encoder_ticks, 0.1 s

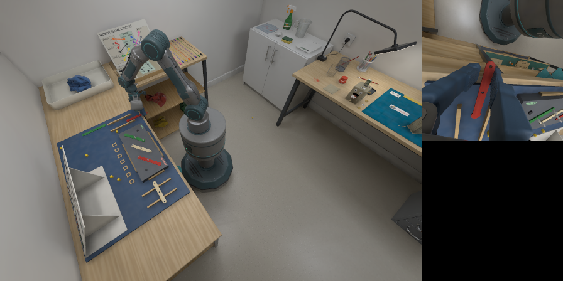R joints 52 19 119 13 56 -58, 312 -283 856, 1 29 -96, 4 96 29, 26. Torso joints 48. Base. Camera 399 710 1778, -31 -47 -83, -82 58 -2
2639,2261,3402,2198,2683,1388,26,48,0,0,2048

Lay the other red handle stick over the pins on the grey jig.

2639,2262,3403,2198,2682,1387,12,48,0,0,2048
